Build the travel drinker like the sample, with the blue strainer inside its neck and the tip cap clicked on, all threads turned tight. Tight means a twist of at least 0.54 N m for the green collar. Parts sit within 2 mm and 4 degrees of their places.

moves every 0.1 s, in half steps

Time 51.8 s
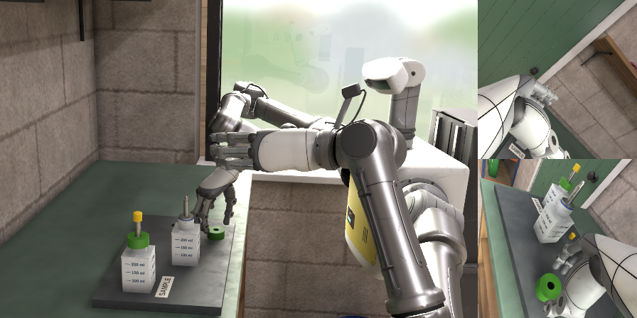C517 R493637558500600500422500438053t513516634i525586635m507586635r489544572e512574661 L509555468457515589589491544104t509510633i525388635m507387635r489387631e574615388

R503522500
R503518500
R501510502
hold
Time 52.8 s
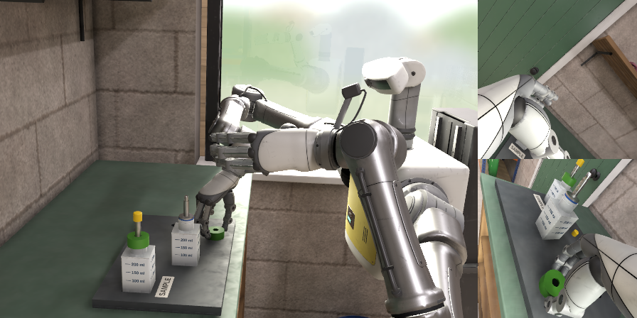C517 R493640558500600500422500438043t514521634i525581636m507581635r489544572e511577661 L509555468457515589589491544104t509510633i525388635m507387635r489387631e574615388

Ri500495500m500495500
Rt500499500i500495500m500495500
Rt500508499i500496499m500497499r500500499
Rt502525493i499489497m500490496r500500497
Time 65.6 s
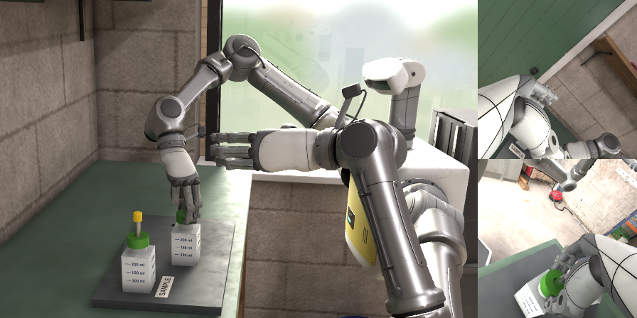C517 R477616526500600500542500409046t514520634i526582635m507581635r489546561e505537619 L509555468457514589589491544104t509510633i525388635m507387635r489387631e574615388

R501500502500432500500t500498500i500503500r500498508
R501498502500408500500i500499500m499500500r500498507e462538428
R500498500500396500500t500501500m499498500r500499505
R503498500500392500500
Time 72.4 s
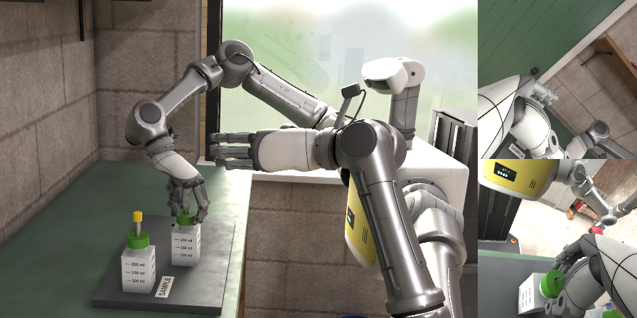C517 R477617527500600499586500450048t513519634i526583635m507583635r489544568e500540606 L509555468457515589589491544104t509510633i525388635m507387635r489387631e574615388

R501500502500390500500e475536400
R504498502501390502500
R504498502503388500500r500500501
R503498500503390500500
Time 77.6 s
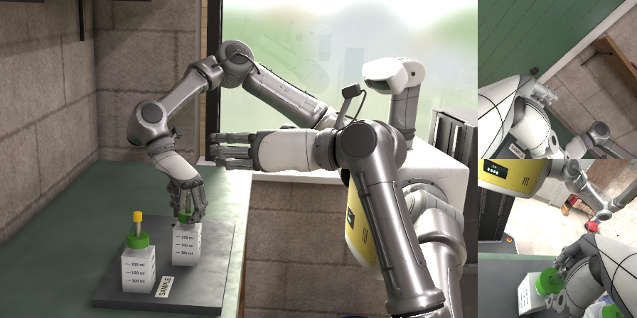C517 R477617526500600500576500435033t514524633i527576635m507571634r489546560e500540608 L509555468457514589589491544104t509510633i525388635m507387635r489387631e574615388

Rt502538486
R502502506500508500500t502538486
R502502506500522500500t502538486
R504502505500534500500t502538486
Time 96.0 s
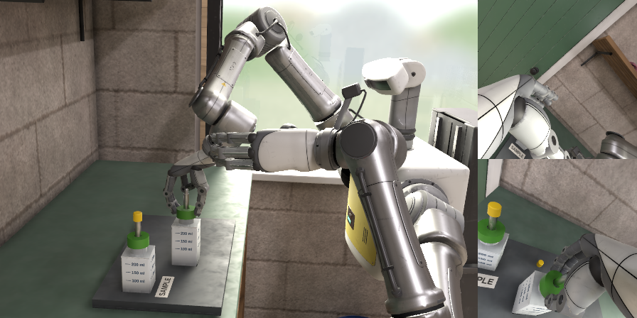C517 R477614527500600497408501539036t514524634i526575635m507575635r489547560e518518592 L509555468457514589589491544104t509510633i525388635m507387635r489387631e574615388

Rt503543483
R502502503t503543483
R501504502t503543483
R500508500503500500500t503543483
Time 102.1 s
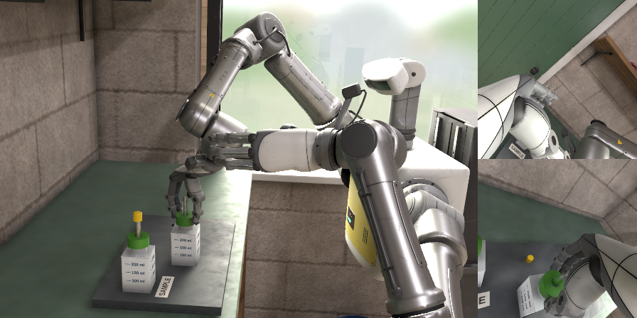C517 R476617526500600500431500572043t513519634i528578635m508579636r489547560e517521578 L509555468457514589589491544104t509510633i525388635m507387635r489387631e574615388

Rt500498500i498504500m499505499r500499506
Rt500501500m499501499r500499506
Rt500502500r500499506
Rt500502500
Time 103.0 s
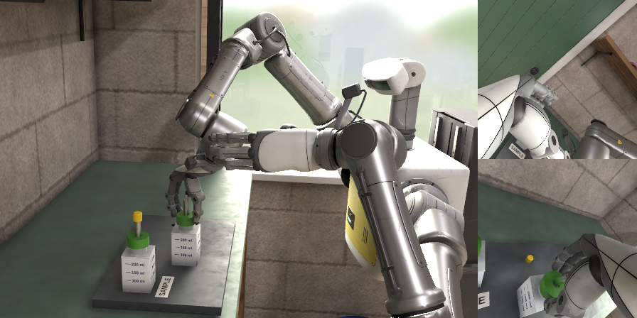C517 R476617526500600500431500572048t513519634i526582635m507583635r489544571e517521578 L509555468457514589589491544104t509510633i525388635m507387635r489387631e574615388

R502456503
R501442502
R501442502
R502456503
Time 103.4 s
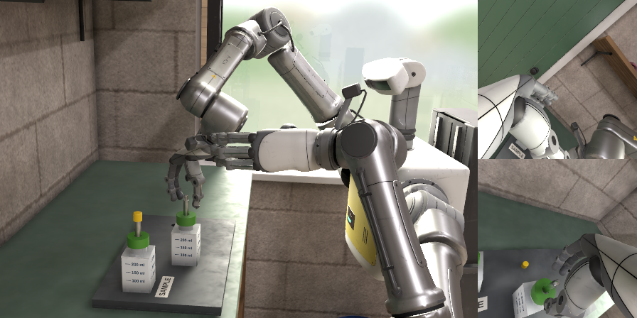C517 R476605526500600500431500572047t513519634i526582635m507583635r489544571e520517582 L509555468457514589589491544104t509510633i525388635m507387635r489387631e574615388

R502474503
hold
hold
hold
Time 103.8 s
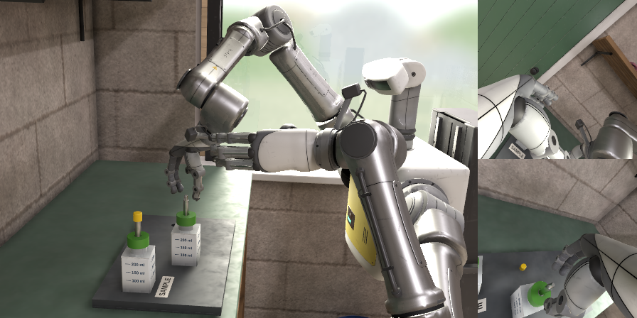C517 R476602526500600500431500572047t513519634i526582635m507583635r489544571e521516582 L509555468457514589589491544104t509510633i525388635m507387635r489387631e574615388

Rt500499500i500502500m500498500
Rt499493502i498510502m499487494
Rt497482501i495520501m498470474
Rt496475499i494522500m499470458
Rt497478497i494520497m501480456
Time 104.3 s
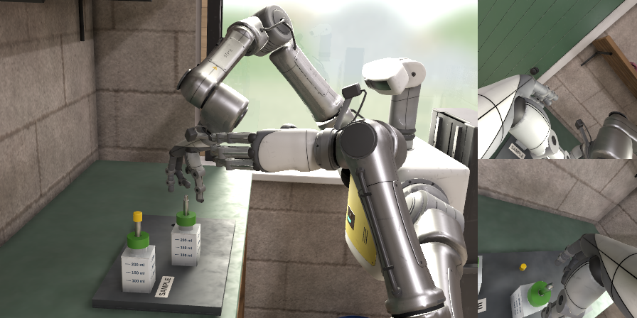C517 R476602526500600500431500572058t511503635i521601637m505554610r489544571e521516582 L509555468457514589589491544104t509510633i525388635m507387635r489387631e574615388

Rt498487498i495511498m501493471
Rm501497490
Rm500499495
Rt500502500i499499500
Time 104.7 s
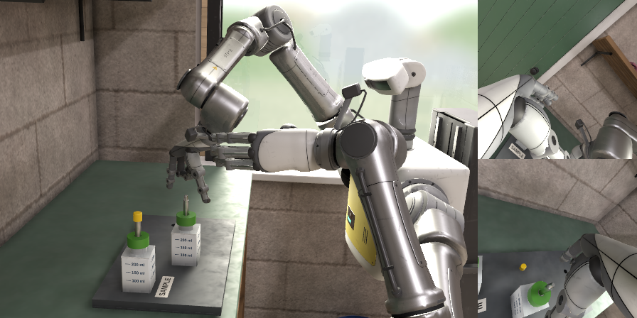C517 R476602526500600500431500572073t509490633i517611635m507547583r489544571e521516582 L509555468457514589589491544104t509510633i525388635m507387635r489387631e574615388

R498492507497498502500t501506501i500497501
R491484515494492502500t502509501i500494501m500500499
R485482527491486502500t502510501i500492500
R479486542488480504500t502510500i500491499e502492564
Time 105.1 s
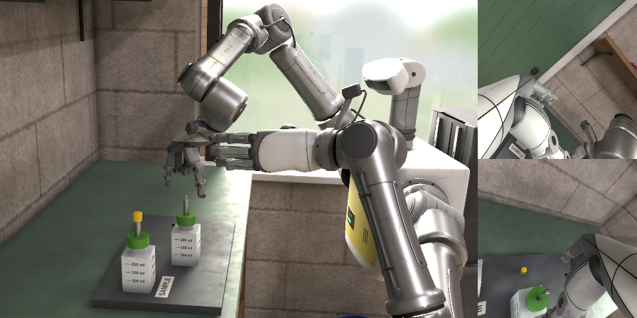C517 R475600528499600497428501569062t510497634i516605636m506547580r489544571e521515589 L509555468457514589589491544104t509510633i525388635m507387635r489387631e574615388

R475496553485476507500t502510500i500491499
R474510561485472507500t502509500i500491500
R471526561482472506500t502509500i500490500
R468538553482472506500t502510500i500489500
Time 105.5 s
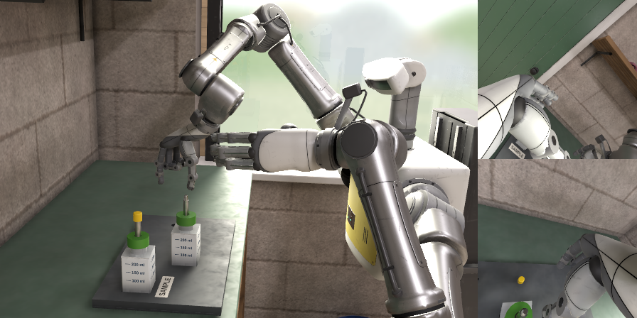C517 R468602540496599484415505552043t512510634i516591636m506547580r489544571e521517609 L509555468457514589589491544104t509510633i525388635m507387635r489387631e574615388

R468546540483470508500t502509500i500489500
R468552528483470508500t502509500i500489500
R467556513483472508500t501508500i499489500e474544548
R466560502482472506500t501507500i500495500e470546533
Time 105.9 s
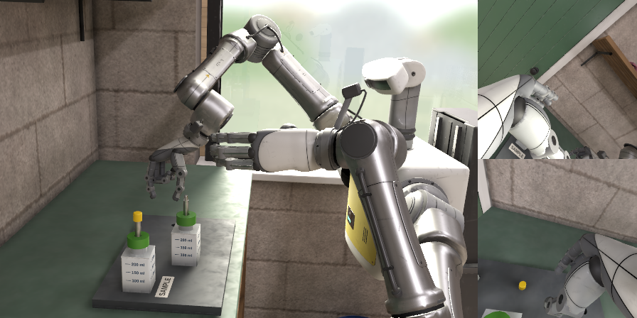C517 R462612545496596473406506533027t514520634i517579636m506547580r489544571e516525624 L509555468457514589589491544104t509510633i525388635m507387635r489387631e574615388

R465560492482470506500t501503500
R469560486481470508500t500509498i501487497m500500499r500500499
R475558481482472509500t500499500i500497500m500501500r500499500
R480558478483474508500t500502500
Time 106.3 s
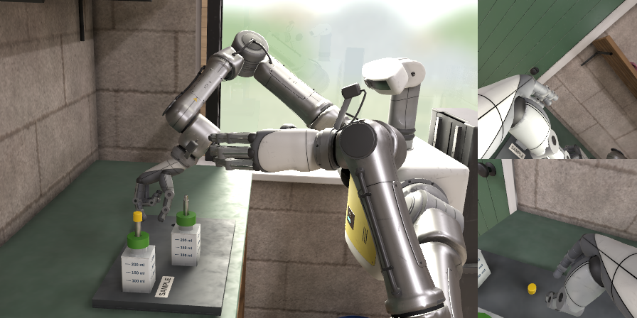C517 R454627542499591459400503508013t515529633i517568634m507547579r489544571e509537630 L509555468457515589589491544104t509510633i525388635m507387635r489387631e574615388

R487550477485478507500t500509499i501494499m500500499r500500499
R492536483488484504500t502523494i503479493m500500496r500500497
R498518491492490503500t500500501i499502500m500500501r500501500
Rm500500502r500500501
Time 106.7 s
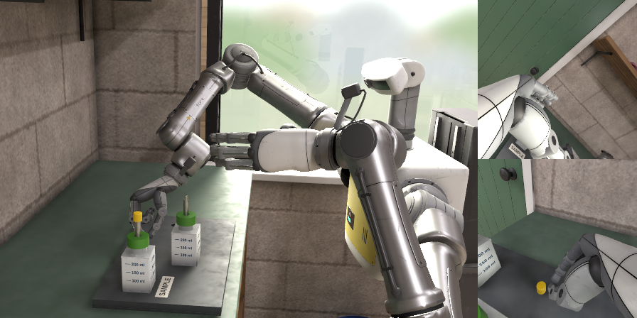C517 R452635538502588452400500495000t517541631i519558631m507547577r489543569e504545631 L509555468457515589589491544104t509510633i525388635m507387635r489387631e574615388

hold
R501498502
Rt500498500
hold
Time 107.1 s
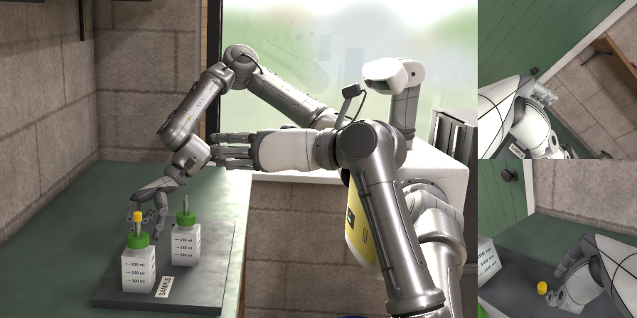C517 R452635537502587451400500495015t515529635i516573635m507547580r489543571e504545631 L509555468457514589589491544104t509510633i525388635m507387635r489387631e574615388

R502500499
R503506490
R503514485502500499500
R502518483e485508474
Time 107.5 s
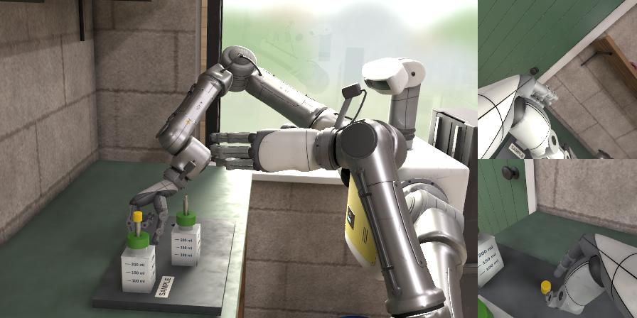C517 R452637535503588452400500495015t515528634i516573635m507547580r489543571e503546629 L509555468457514589589491544104t509510633i525388635m507387635r489387631e574615388

R502518483e484510477
R503516488e486514483
R504514492e489514489
R503508498e492510493
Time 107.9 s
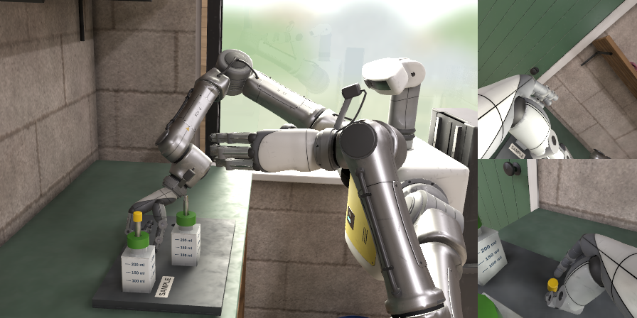C517 R452641532503588452400500495015t515528634i516573635m507547580r489543571e500548626 L509555468457514589589491544104t509510633i525388635m507387635r489387631e574615388

Re496504495
R502500503
Rt501503500i500499500
Rt501506500i500496500
hold
Rt501505500i500496500
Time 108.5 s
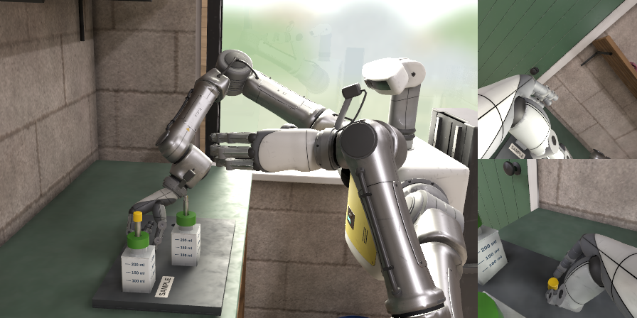C517 R452641532503588452400500495009t516533634i516570635m507547580r489543571e500549625 L509555468457514589589491544104t509510633i525388635m507387635r489387631e574615388

Rt501505500i500496500
Rt501505500i501496500
Rt501505500i501495500
Rt500502499i500498499
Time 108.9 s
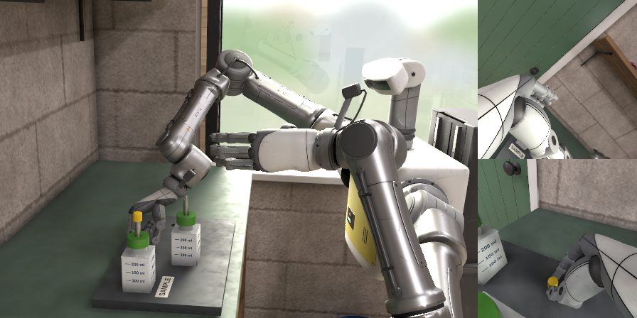C517 R452641532503588452400500495005t516536635i517567636m507547580r489543571e500549625 L509555468457514589589491544104t509510633i525388635m507387635r489387631e574615388

Rt500506498i500494498m500500498r500500499
Rt501509497i501492497m500500496r500500497
Rt501506498i501496499
Rt500504499i500497499m500500497r500500497
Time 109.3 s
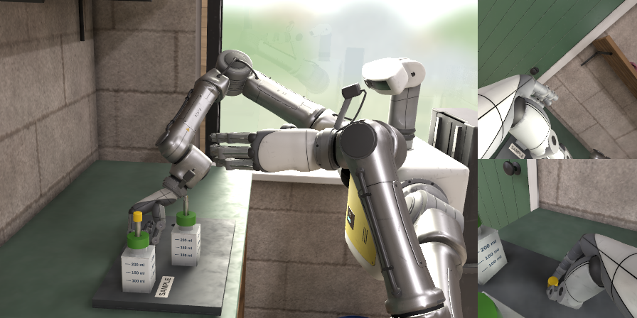C517 R452641532503588452400500495003t516537634i517566635m507547577r489543569e500549625 L509555468457514589589491544104t509510633i525388635m507387635r489387631e574615388

Rm500500497r500500497
Rm500500497r500501497
hold
R501494502
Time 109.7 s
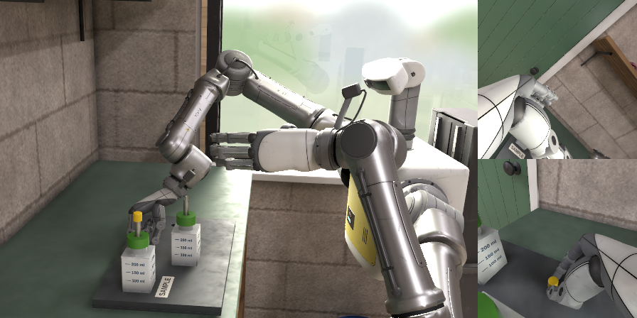C517 R452641532503588452400500495004t516537634i517566635m507547574r489544565e500549625 L509555468457514589589491544104t509510633i525388635m507387635r489387631e574615388

R501478502500502500500
R504456502500506500500
R510430503498512501500
R516410500498516501500e533446500
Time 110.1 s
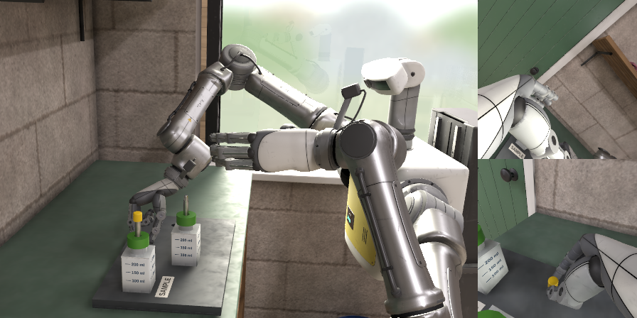C517 R452632532500588452400500500004t516537634i517566635m507547574r489544565e503543626 L509555468457514589589491544104t509510633i525388635m507387635r489387631e574615388

R524402499500520500500e538438493
R532402495500520500500t501505499i501495499m500500499r500501499e541440493
R542406492500520500500t500507498i501494498m500500498r500501498e542444492
R552410492502520499500t500508498i501493498m500500497e544446488
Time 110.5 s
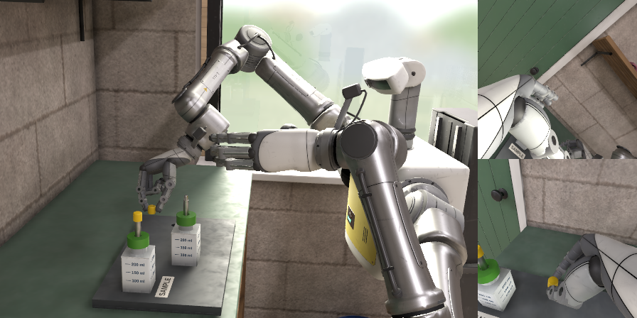C517 R457614531494587452401500513004t516537634i517566635m507547573r489545565e513530626 L509555468457514589589491544104t509510633i525388635m507387635r489387631e574615388

R563416489502520499500i501492498m500500497r500501497e546446484
R567428488500520500500t501509497i501491498m500500497e542450479
R567452488500516500500t500509497m500501498r500501498e534458476
R558478490500514500500t501510497m500501498
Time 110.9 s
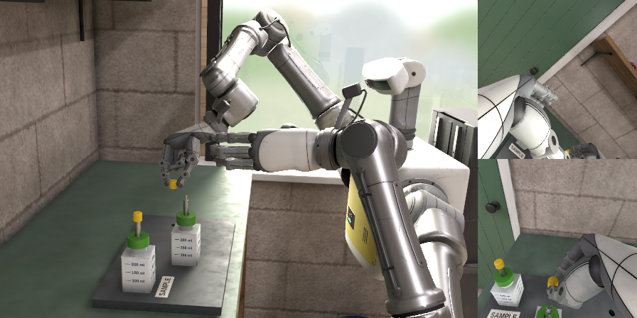C517 R472597528486587453404499529003t516537634i517566635m507548569r489546561e522519622 L509555468458514589589491544104t509510633i525388635m507387635r489387631e574615388

R541504493499510498500t501510497
R523520497500506497500t500508498i501492498r500500499
R508516501502504499500t500505499i501495499m500500501r499500500
Rt500504499i501496499m500499502r500499502
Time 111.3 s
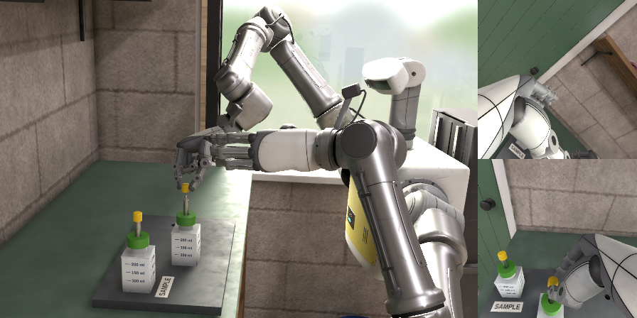C517 R477599527484587454406500534004t516537634i517566636m507549568r489546560e523517617 L509555468457514589589491544104t509510633i525388635m507387635r489387631e574615388

Rt500504499m500499503r500499503
Rt500504499m500499503r500499503
Rt500504499m500500503
R502506503
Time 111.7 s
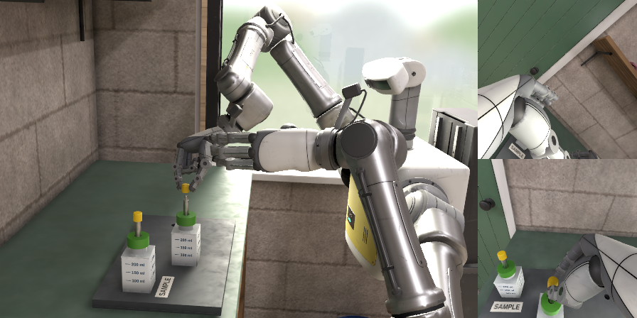C517 R477599527483588455406500534004t516537634i517566636m507547572r489545564e523516617 L509555468457514589589491544104t509510633i525388635m507387635r489387631e574615388

R502512503500498500500
R502514503
R502512503
R502512503
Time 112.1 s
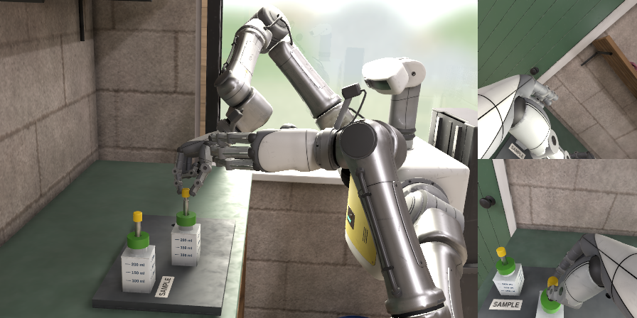C517 R477602527484588455406500534004t516537634i517566636m507548573r489545564e522517617 L509555468457514589589491544104t509510633i525388635m507387635r489387631e574615388

R502512503
hold
hold
Rr500499501
Rt500502499i500498499r500500501
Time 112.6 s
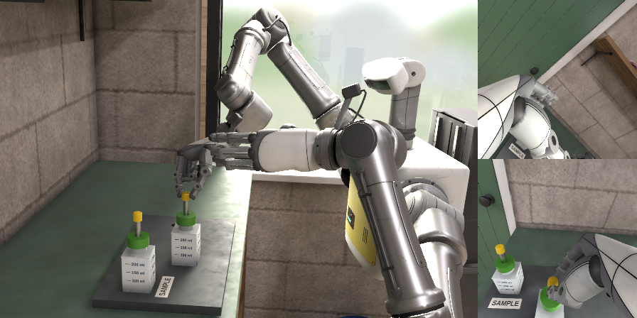C517 R477604527484588455406500534004t516537634i517566636m507548573r489545564e521518616 L509555468457514589589491544104t509510633i525388635m507387635r489387631e574615388

Rt500499500i500501500r500501500
Rr500501499
Rt500499500i500501500
Rt500499500i500501500
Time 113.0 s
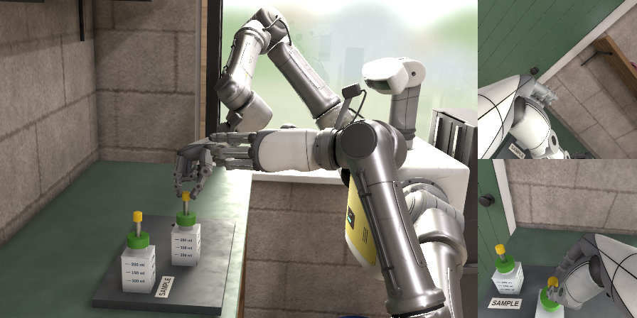C517 R477604527484588455406500534006t516536634i517568636m507548573r489546564e521518616 L509555468457514589589491544104t509510633i525388635m507387635r489387631e574615388

Rt500498500i500502500
Rt499494500i499505500m500500501r500499501
Rm500499503r500498504
Ri499503500m500498504r500499505
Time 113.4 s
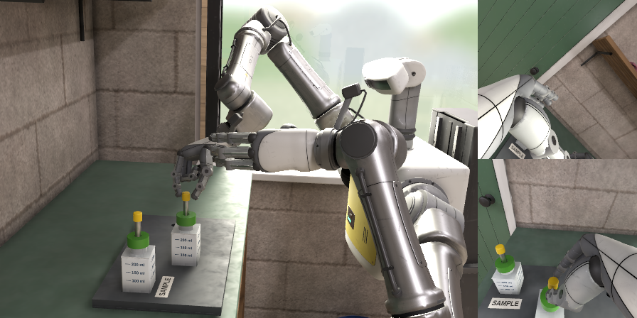C517 R477604527484588455406500534013t515531634i517572636m507547574r489545565e521518616 L509555468457514589589491544104t509510633i525388635m507387635r489387631e574615388

Rm500499504r500499505
R501488502r500500504
R501468502m499500502
R507462499m499500502e518488506
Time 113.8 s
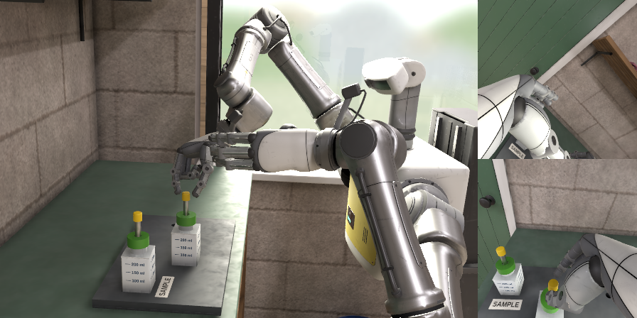C517 R477601527484588455406500534014t515529634i516573636m507546578r489544571e522517617 L509555468457514589589491544104t509510633i525388635m507387635r489387631e574615388

R515468496m500501502
R521482494
R522498493m500501501
R518512494
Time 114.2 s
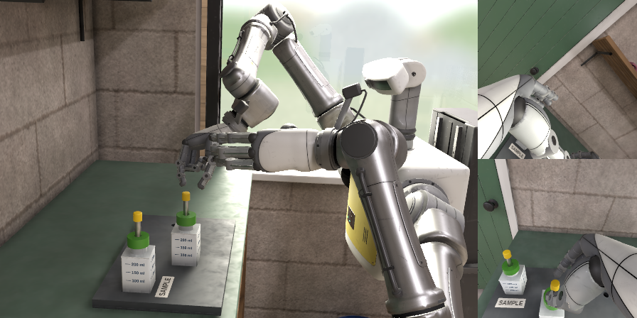C517 R480597526484588455406500534014t515529634i516573636m507547580r489544571e525515616 L509555468457514589589491544104t509510633i525388635m507387635r489387631e574615388

R510516497
R504516502
R502514503
R502512503
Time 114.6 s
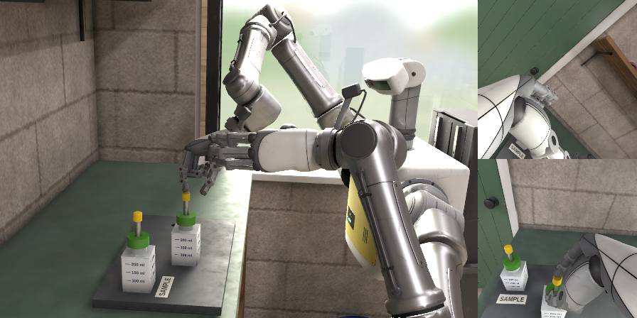C517 R482600525484587454406500534014t515529634i517572635m507547580r489544571e524515615 L509555468457514589589491544104t509510633i525388635m507387635r489387631e574615388

R502516503
R501520502i499500500
R501522502
R503524500
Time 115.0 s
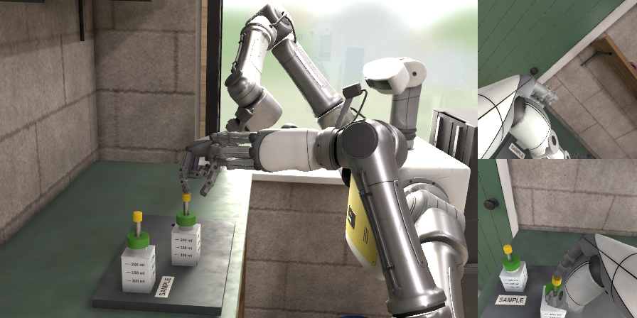C517 R482600525482587454406498534014t515529634i517571635m507547580r489544571e524515614 L509555469457514589589491544104t509510633i525388635m507387635r489387631e574615388

Ri498501501
Ri497502501
hold
hold
R503512500
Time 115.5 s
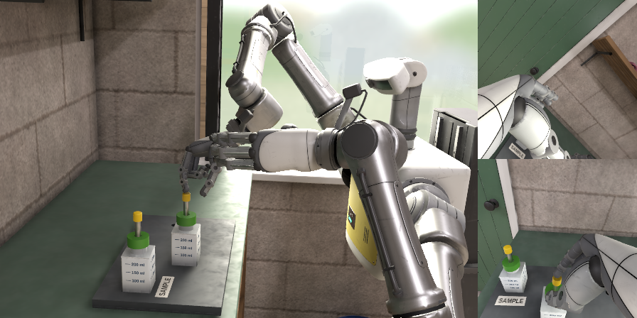C517 R482600525481587455406498534014t515529634i517571635m507547580r489544571e524515614 L509555468457514589589491544104t509510633i525388635m507387635r489387631e574615388

R503492500t500499500i497504501e504498505
R507468505t499495500i497508501e516492518
R514440512t499492500i499510500e526488533
R535432526t498490500i500509500e536486546
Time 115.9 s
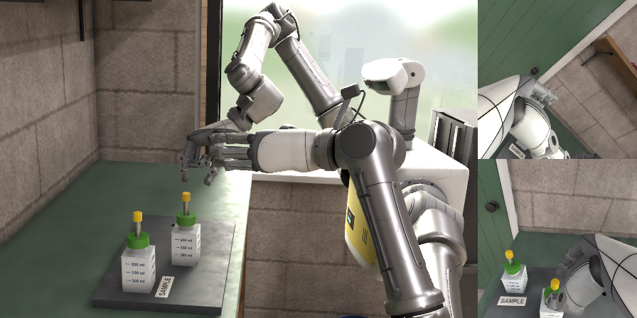C517 R483594526483588455406500534021t514525634i515578636m507547580r489544571e528514617 L509555468457514589589491544104t509510633i525388635m507387635r489387631e574615388

R555442541t498489500i501509500e543486555
R567454549t499491500i501507500e550490560
R571458551
R561466546500500500500
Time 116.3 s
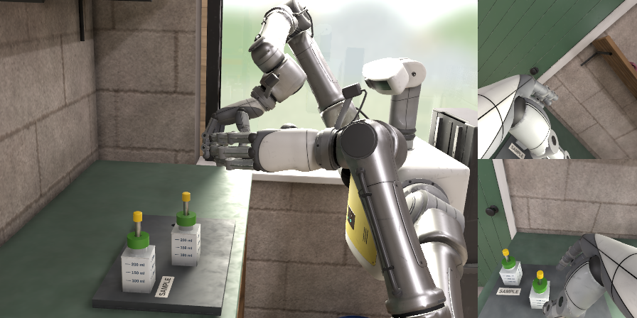C517 R498582536483587454406500534038t513514634i516588636m507547580r489544571e539511631 L509555468458514589589491544104t509510633i525388635m507387635r489387631e574615388

R546476535
R526488520
R512494509
hold
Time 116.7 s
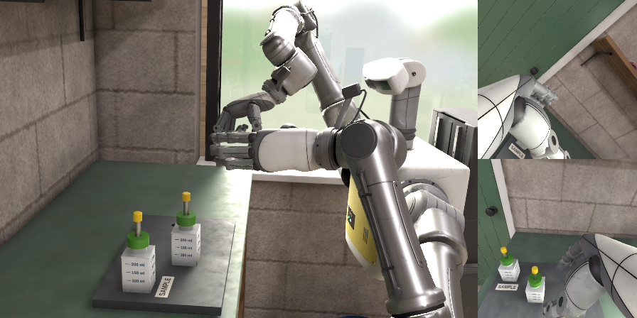C517 R502580540483587454406500534038t512514634i516588636m507547580r489544571e543512637 L509555468457514589589491544104t509510633i525388635m507387635r489387631e574615388

R501500502
hold
hold
hold
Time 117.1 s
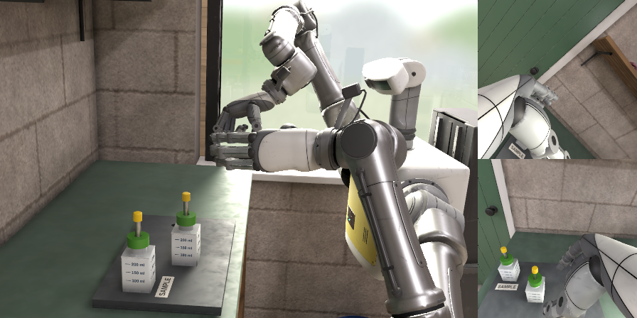C517 R502580540483587454406500534038t512514634i516588636m507547580r489544571e543512637 L509555468457514589589491544104t509510633i525388635m507387635r489387631e574615388

hold
hold
hold
hold
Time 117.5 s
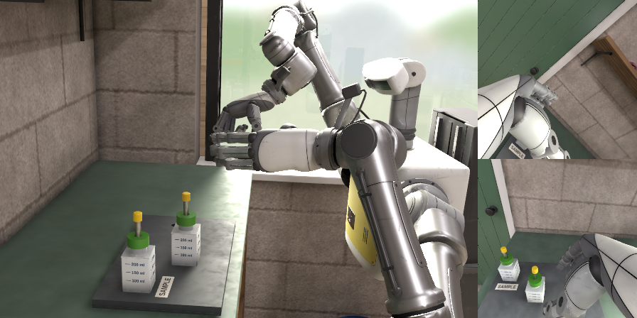C517 R502580540484587454406500534038t512514634i516588636m507547580r489544571e543512637 L509555468457514589589491544104t509510633i525388635m507387635r489387631e574615388

done
